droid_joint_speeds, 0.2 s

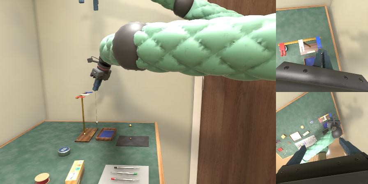R joints 123 28 -98 61 -69 111 -146, 906 -243 651, 0 0 -100, 0 -100 0, 110. L joints 94 -13 -93 49 -107 71 -126, 964 -364 252, 46 -10 -88, -21 -98 0, 6. Torso joints 666. Camera 482 509 418, 26 -95 -19, -97 -26 -1

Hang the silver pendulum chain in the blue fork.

[0.00, 0.00, 0.00, 0.00, 0.00, 0.00, 0.00, 0.00, 0.00, -0.01, 0.00, -0.03, 0.00, -0.01, -0.03, 1.00, 0.000]
